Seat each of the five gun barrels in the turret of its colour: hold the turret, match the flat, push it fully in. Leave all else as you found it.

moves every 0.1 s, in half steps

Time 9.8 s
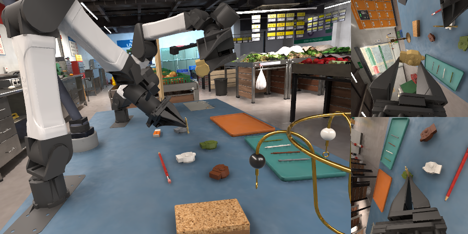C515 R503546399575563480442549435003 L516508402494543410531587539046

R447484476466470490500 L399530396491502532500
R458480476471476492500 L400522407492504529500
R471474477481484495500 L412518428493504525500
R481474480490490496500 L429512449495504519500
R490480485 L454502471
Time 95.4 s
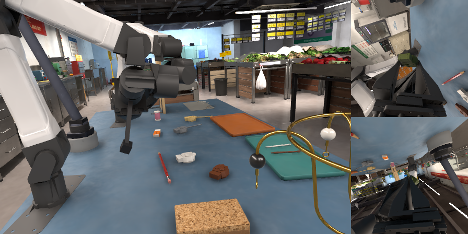C515 R462541403468541585405487470003 L456536410430543444563575479040

R486418551549502515500 L555516428455504464500
R489440537535504512500 L540514445465502473500
R493460525522504511500 L528510463478502483500
R496478512510504509500 L514504481488500492500
R499494498500504504500 L503498497497500499500
R502508488490502502500 L490494508504500505500
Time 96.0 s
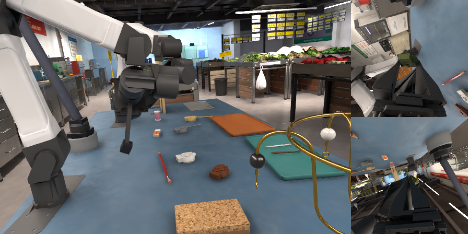C515 R462541403467542584406487470003 L456535410429543443562576480040

R502514484487502501500 L486494514507500508500
R500516485487500499500 L488494513507500508500
R500516485 L486494514
hold
hold
R500516485488500498515
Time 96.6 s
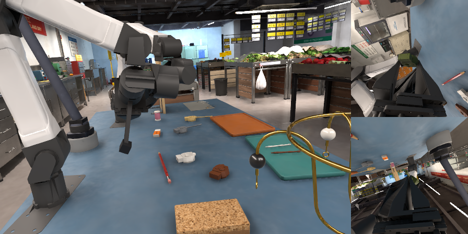C515 R462541402468543584405486471004 L455535410429542444561576480040

hold
hold
R500510489491500499500
hold
hold
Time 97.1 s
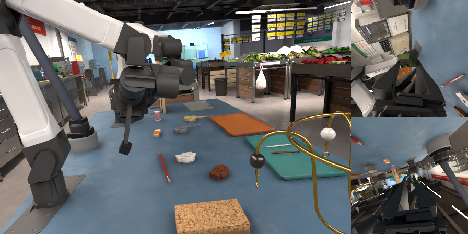C515 R462543401468547582405485471018 L454535412428542445560578482040

hold
R504500490
R508494484500500500500 L495498504
R514488477502500499500 L501502502504498498500
R519484473504500498500 L511508500509496494500
R519482473506500498500 L528520495518492486500
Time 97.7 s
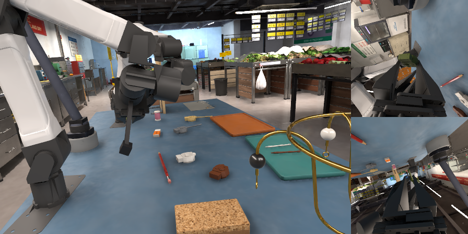C515 R463541398468546583405486471018 L455535412429544445560578484040

R516482476506500498500 L544532491525486477500
R513488484 L566540482533478465500
L583548477539468458500
L601548476542460455500
L607544476539454454500
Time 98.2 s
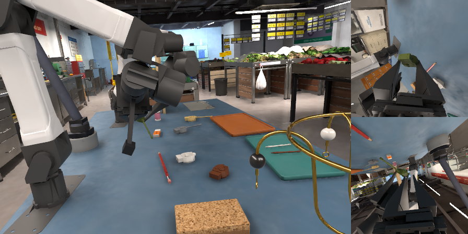C515 R465539395468544584405487471018 L466542410447568449576565509040

L613538476535448453500
L618536476531444453500
L617534474524440453500
L618534476518438454500
L616532478512436454500
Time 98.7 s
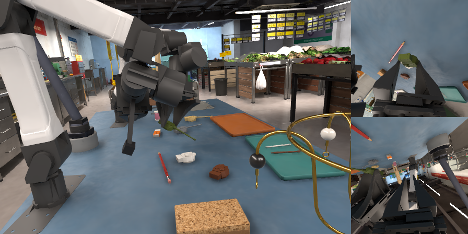C515 R465539395468544584405487471018 L491551406498591459578527556040

L615530481507436454500
L612526484503436455500
L605528492502438458500
L587536495501444465500
L572548501499452472500
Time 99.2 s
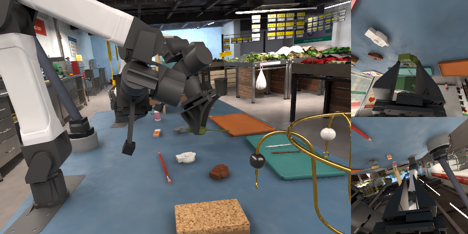C515 R465539395468544584405487471018 L513554404540586469553505584040

L548558502499464481500
L529564503499476487500
L515560505
L506552504
L501540502
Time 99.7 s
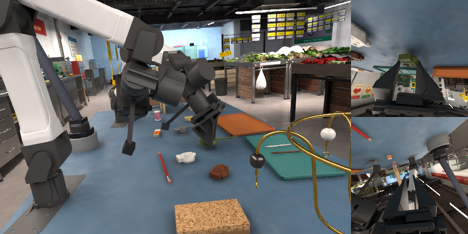C515 R465539395468544584405487471018 L521564404556580478535501594040

L501530502
hold
hold
L497518503
hold
L500500500500500500500
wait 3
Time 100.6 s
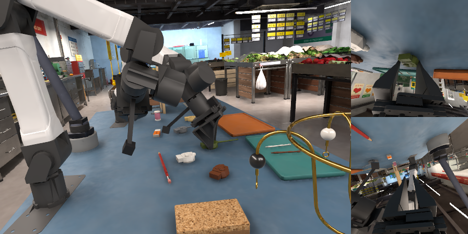C515 R465539395468544584405487471018 L522566404556580477535502594040

L498502501500500500517
hold
hold
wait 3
R517500493494502500495 L503490501500498500500
R535498490485504500500 L504478500499498498500
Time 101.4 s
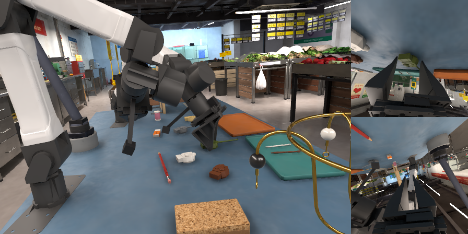C515 R466539395468544584405487471017 L522566404556580478535502594057

R563498485470510501500 L506454504
R590498478460516501500 L513432512497498497500
R619500473450526503500 L520414533494498496500
R638504472444534506500 L530406559491494495500
R648512476442544506500 L545402583490490491500
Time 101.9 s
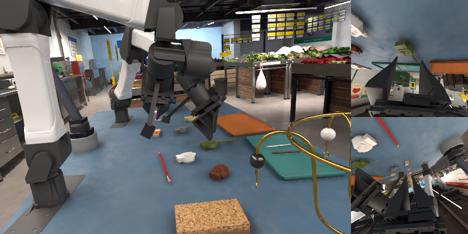C515 R485539391478566572403479490013 L524556409557579478534502594057

R652518481443552508500 L554406601490486491500
R651524488448558506500 L560410605489484489500
R649526494453562502500 L566408598489480489500
R645528501460564497500 L563412576489478489500
R641528507465568493500 L559418549492478490500
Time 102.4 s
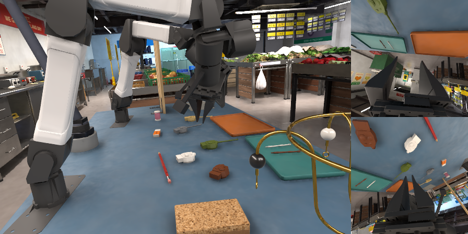C515 R515543388500588547410480538013 L537538428565573481521507597057

R640526514469570489500 L551424518492482490500
R638526520476572484500 L542436496493484492500
R633528526484572481500 L528466489
R631532529488574477500 L517494493500492500500
R628540532494574474500 L507510497
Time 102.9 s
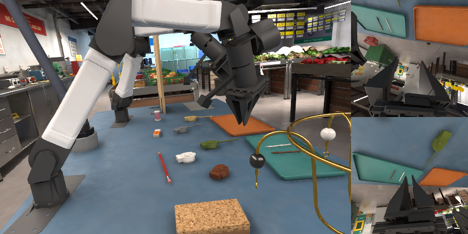C515 R543548391529593524441498580013 L544525429571568483513511598057

R621546533499570472500 L502514499
R612552530505564470500
R599558527508558471500 L499508498
R575564519506546478500
R551566514505534485500
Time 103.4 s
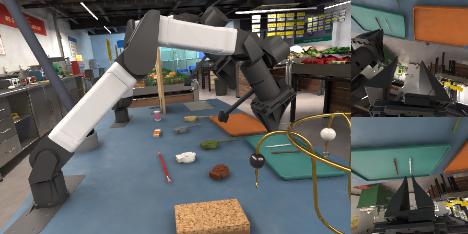C515 R564558396553584506483504598013 L544526429571569484512511599057

R530558509
R513546505
R502538504500504500500
hold
hold
